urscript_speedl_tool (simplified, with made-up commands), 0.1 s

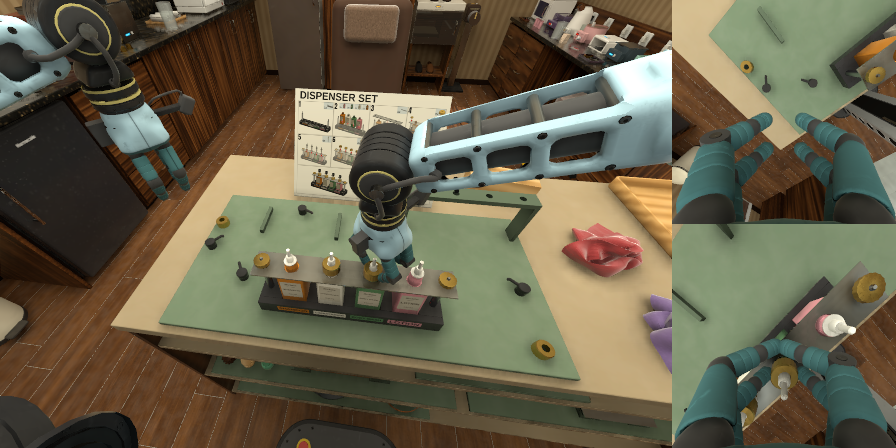R 81 385 256, 13 99 9, 61 0 -80, 0, tips 18 -9 126, 19 2 124, -19 21 130, -19 -20 130. L -292 288 355, -1 100 0, 67 0 -74, 23, tips 19 19 131, 19 -20 131, -19 -20 131, -19 20 131. Base. Camera 547, 0 74 67, 100 0 0

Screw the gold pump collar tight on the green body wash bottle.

right: speedl(in_tool([0.000, 0.000, 0.000, 0.00, 0.00, 0.00]), a=5)
right: rq_move(255)
right: set_thumb([0.000, 0.000, 0.000])
right: set_index([0.000, 0.000, 0.000])
right: set_middle([0.000, 0.000, 0.000])
right: set_ring([0.000, 0.000, 0.000])
left: speedl(in_tool([0.000, 0.000, 0.000, 0.00, 0.00, 0.00]), a=5)
left: rq_move(203)
left: set_thumb([0.000, 0.000, 0.000])
left: set_index([0.000, 0.000, 0.000])
left: set_middle([0.000, 0.000, 0.000])
left: set_ring([0.000, 0.000, 0.000])
set_base([0.000, 0.000, 0.00])
